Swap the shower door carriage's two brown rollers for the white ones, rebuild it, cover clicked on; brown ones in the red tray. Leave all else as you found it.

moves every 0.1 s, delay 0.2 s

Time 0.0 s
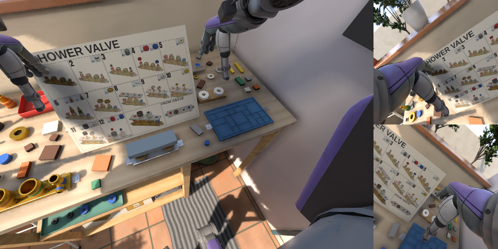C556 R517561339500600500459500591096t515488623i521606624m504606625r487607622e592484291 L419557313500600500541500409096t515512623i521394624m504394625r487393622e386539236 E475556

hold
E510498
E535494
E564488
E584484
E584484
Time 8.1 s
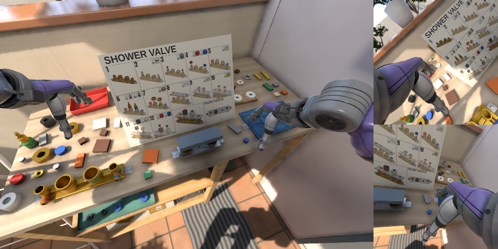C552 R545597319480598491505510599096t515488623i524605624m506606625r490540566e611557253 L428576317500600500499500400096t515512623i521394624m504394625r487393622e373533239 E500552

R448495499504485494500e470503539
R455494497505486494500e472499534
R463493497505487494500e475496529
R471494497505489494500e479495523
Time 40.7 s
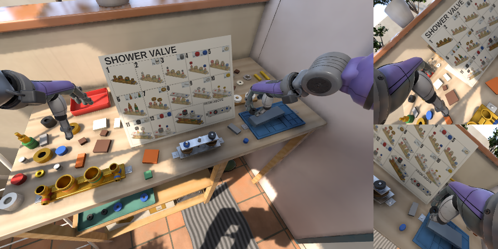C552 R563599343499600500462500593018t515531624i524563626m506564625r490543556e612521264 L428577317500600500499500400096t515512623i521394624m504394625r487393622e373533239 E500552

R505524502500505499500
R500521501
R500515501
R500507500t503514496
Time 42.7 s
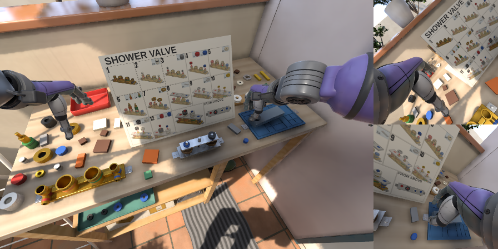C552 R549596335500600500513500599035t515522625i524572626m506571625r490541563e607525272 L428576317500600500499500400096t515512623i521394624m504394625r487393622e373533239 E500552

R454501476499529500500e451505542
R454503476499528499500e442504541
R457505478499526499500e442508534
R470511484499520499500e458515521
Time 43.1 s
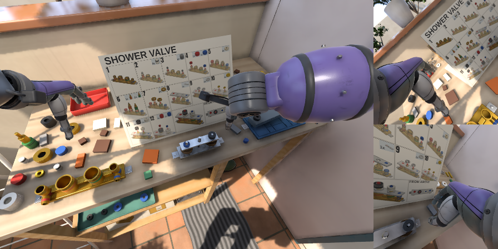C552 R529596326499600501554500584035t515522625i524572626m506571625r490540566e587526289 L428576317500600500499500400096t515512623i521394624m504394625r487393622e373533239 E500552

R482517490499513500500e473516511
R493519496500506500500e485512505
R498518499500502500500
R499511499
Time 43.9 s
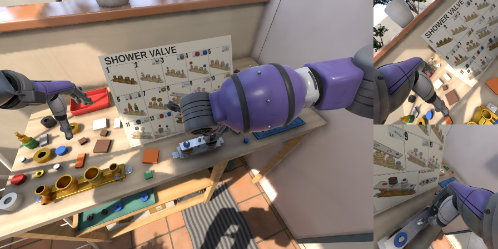C552 R520605321500600500571500571035t515522625i524572626m506571625r490540566e573534296 L428576317500600500499500400096t515512623i521394624m504394625r487393622e373533239 E500552

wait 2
Rt500506500i499494500m500495500
hold
Ri500493500
Rt500505500i500493500m500495500
Rt500505500i500494500m501495500
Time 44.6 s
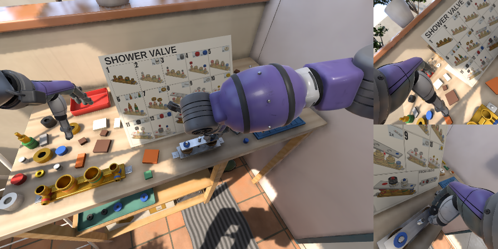C552 R520605321500600500570500571026t515526625i523567626m506567625r490540566e573534296 L428576317500600500499500400096t515512623i521394624m504394625r487393622e373533239 E500552

Rt500502500i500498499
Rt500500499m500495500
Rt501509498i499492498m500497499r500500499
Rt502522493i498486496m499492496r500500497
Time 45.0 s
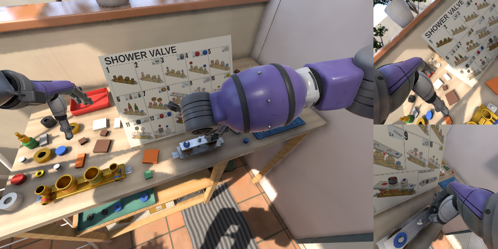C552 R520605321500600500570500571021t515528625i524564626m507563626r490540566e573534296 L428576317500600500499500400096t515512623i521394624m504394625r487393622e373533239 E500552

Rt503528490i497484495m499490494
R500500500500488500500m499490495r500500497
R500500500500465500500i497484495r500500497
R500499500500450500500t504525491e538482484
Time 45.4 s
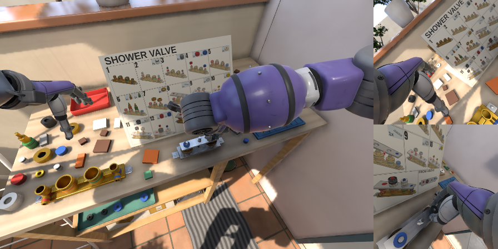C552 R520605321500600500559500580017t514530624i523563626m505561624r490540563e575533295 L428576317500600500499500400096t515512623i521394624m504394625r487393622e373533239 E500552

R500499500500446500500t504526490i498483494m500490496r500500497
R500500500500444500500t505529488i497481493m500488495r500500497e542482475
R499500500499444501500t505533486i497479492m500487494
R499500499499445500500t506534485m500486494r500501497e525478480
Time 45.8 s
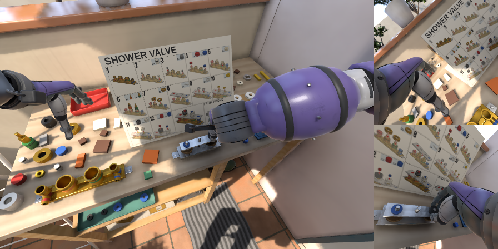C552 R520605321501600500492500600017t514531624i524563626m505561624r490540560e591526287 L428577317500600500499500400096t515512623i521394624m504394625r487393622e373533239 E500552

R499500498499446501500i496479492m500486493e507467492
R499500498499457501500
R499499499500479501500r500501499
hold
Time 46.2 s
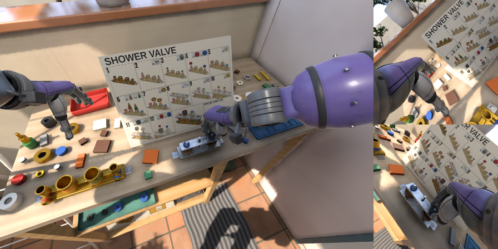C552 R520605321500600500423500564016t513531624i523563626m506561625r490541557e595514282 L428577317500600500499500400096t515512623i521394624m504394625r487393622e373533239 E500552

hold
Ri497478491r500502499
R500500500500500500500
hold
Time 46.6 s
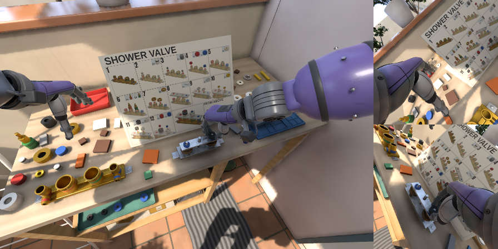C552 R520605322500600501422500563016t514531624i523563626m506561625r490542556e595512282 L428577317500600500499500400096t515512623i521394624m504394625r487393622e373533239 E500552

hold
hold
R499500498499519500500t504523492i499485495m500491496
R499500497499538499500t501506499i500496499m500498499
R500500498500547500500t501500500i500501500m500501500
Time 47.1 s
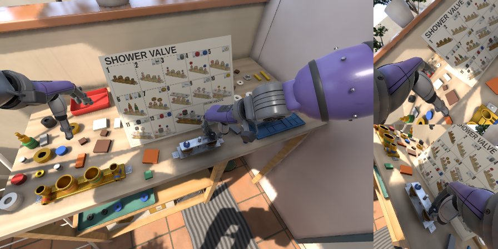C552 R520605322500600501424500565016t514531624i522563626m506561624r490544555e597516281 L428577317500600500499500400096t515512623i521394624m504394625r487393622e373533239 E500552

R499500499500547500500t501498500i499502500
R499500500500546500500t501498500i499502500m500501500e478518518
R500500501501543500500t501498500i499502500
R502500506501528500500t501494500i499506500m500506500r500499503
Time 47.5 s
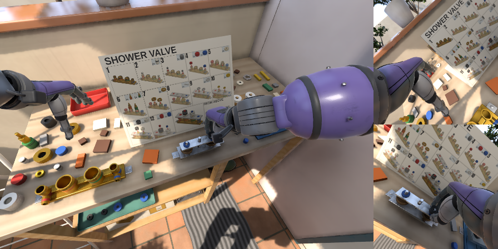C552 R520605321500600499481501598021t513529624i523566626m506564625r490544555e593529285 L428577317500600500499500400096t515512623i521394624m504394625r487393622e373533239 E500552

R505500512t502493500i500505500m500507500r500497506e494498504
R514500514t503495500i501503499m500505500r500497507
R520500509r500498507
R511500488t501506499
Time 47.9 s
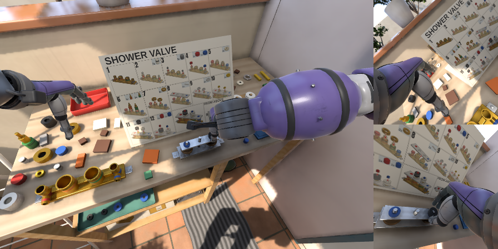C552 R522605324499600500513500599038t515518625i522571626m506570625r490541559e590530287 L428576317500600500499500400096t515512623i521394624m504394625r487393622e373533239 E500552

R495500468t500505499r500500503
R482500473t499503500e486504509
R475500489t499502500r500500501
R469500494i501492499
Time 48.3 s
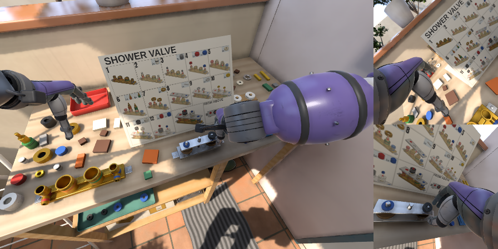C552 R524605318500600501514499599036t516522624i523574626m506571625r490540565e591531287 L428576317500600500499500400096t515512623i521394624m504394625r487393622e373533239 E500552

R470501495i501487498
R486501509i500490499m501488498
R508501526499500500500i500499500m501485497e507494497
R521500526m500492498e515492492
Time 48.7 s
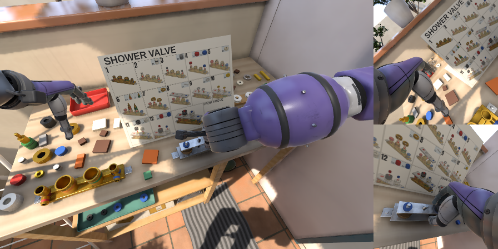C552 R513604317500600501514500599036t515523624i524569625m506578627r490540566e583533291 L428577317500600500499500400096t515512623i521394624m504394625r487393622e373533239 E500552

R523500515m500499500e518495490
R524500508i500502500m500502501e520497488
R525500503t494506499m500503501e520497487
R515500487t493512499e512499491
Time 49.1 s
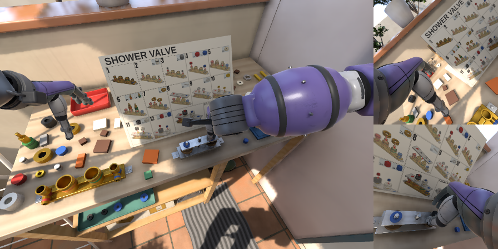C552 R521604325499600499514501599038t521515625i524569625m506568625r490540566e590530288 L428577317500600500499500400096t515512623i521394624m504394625r487393622e373533239 E500552

R497501469t497510499m500501500
R482500473t500502500
R474499488
R468500494t501498500i501493499
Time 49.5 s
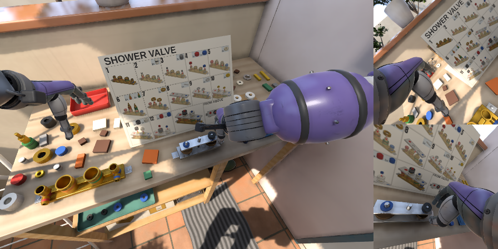C552 R523604317500600501515499599033t514525624i523577626m506570625r490540566e591532287 L428577317500600500499500400096t515512623i521394624m504394625r487393622e373533239 E500552

R469501495i500487499e473504515
R486501509i500490499m501488498e487497507
R508501526i500498500m500485497
R521500527i500501501m500491498
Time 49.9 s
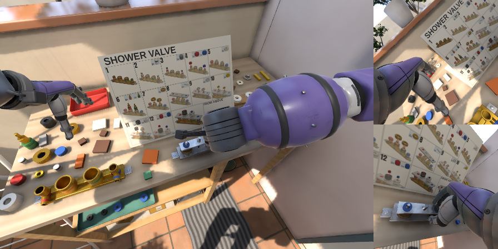C552 R513604317500600500514500599036t515523624i524570625m507578627r490540566e582532292 L428577317500600500499500400096t515512623i521394624m504394625r487393622e373533239 E500552

R523500515i500503501m500499500
R524499508i500502500m500502500
R525500504t495507500m500504501
R514500487t494512499e511497492
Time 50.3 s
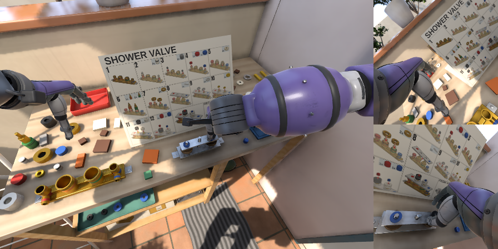C552 R521604325499600499514501599038t520515625i524570626m506567625r490540566e590531287 L428576317500600500499500400096t515512623i521394624m504394625r487393622e373533239 E500552

R496500468t498509499
R481500473t500502500
R473500487t501499500
R469501494i500492499e472503517
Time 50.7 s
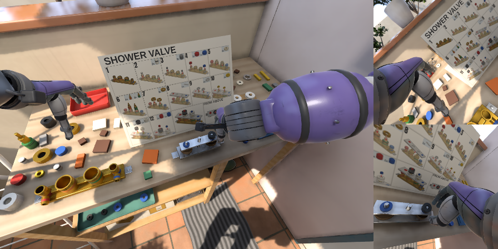C552 R524604318500600500514500599032t514525624i524574626m506570625r490540566e591532286 L428576317500600500499500400096t515512623i521394624m504394625r487393622e373533239 E500552

R470501495i500487499
R486501509i500491499m501487498
R509501526i500499500m500485497
R521500527i500502500m500492497
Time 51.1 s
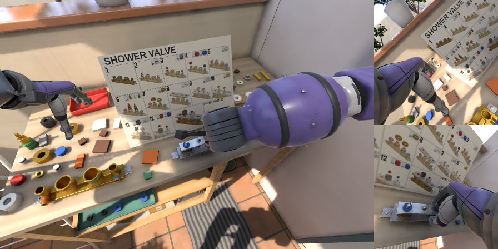C552 R513604317500600500514500599035t515524624i524569625m507578627r490540566e582533291 L428577317500600500499500400096t515512623i521394624m504394625r487393622e373533239 E500552

R523500515m500500499e518494490
R524500508m500503501e520494488
R526500507e520495487
R519500506t494512499
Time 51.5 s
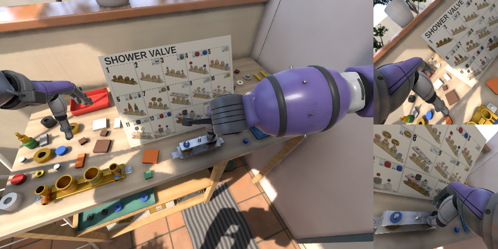C552 R521604325499600500514501599039t520515625i524570625m507568624r490540566e590531288 L428577317500600500499500400096t515512623i521394624m504394625r487393622e373533239 E500552

Rt497510499
R500500500t500502500
Rt501499500
R500500497
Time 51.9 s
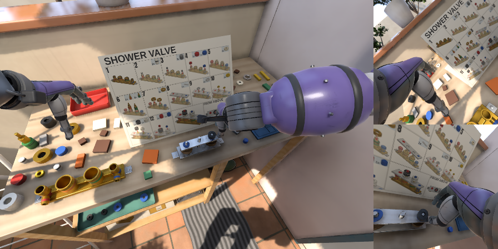C552 R527604327500600500514500599030t513525624i524570625m506570625r490540566e593530285 L428577317500600500499500400096t515512623i521394624m504394625r487393622e373533239 E500552

R496501481
R489501465
R481500472e486505509
R475500489e477502515
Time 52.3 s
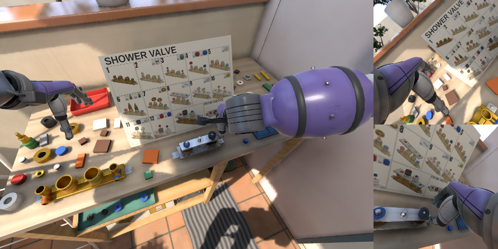C552 R526604321500600500514500599032t515524624i524570625m506570625r490540566e593532285 L428577317500600500499500400096t515512623i521394624m504394625r487393622e373533239 E500552

R468501494i500492499e471502518
R469501496i500487499e474504515
R486501510i500490499m501488498
R509501526i500498500m500485497
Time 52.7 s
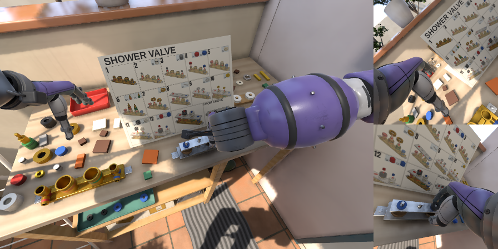C552 R514604317500600501515499599038t515524624i524571625m506581627r490540566e583532291 L428577317500600500499500400096t515512623i521394624m504394625r487393622e373533239 E500552

R521500526i500502500
R523500516m500499500
R524499508m500503501e520494488
R526500503e520494487
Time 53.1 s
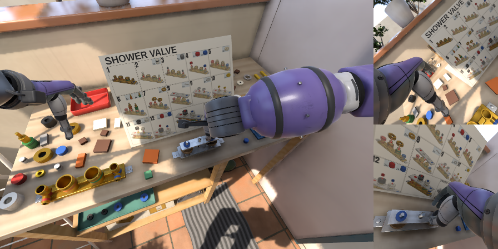C552 R520604325499600500514501599036t520517625i524570625m506567624r490540566e588532289 L428576317500600500499500400096t515512623i521394624m504394625r487393622e373533239 E500552

R514500487t494512499e513499491
R496500469t497510499e501503499
R482500473t500502500
R474500488
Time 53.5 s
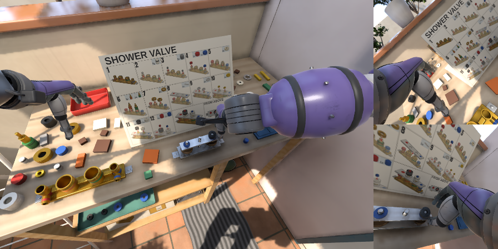C552 R525604321499600500514500599032t514523624i524570625m506570625r490540566e592531285 L428576317500600500499500400096t515512623i521394624m504394625r487393622e373533239 E500552

R468501493t501498500
R470501495i500487499
R487502510m501487497e490498506
R509502527i500498500m500485497e507494497
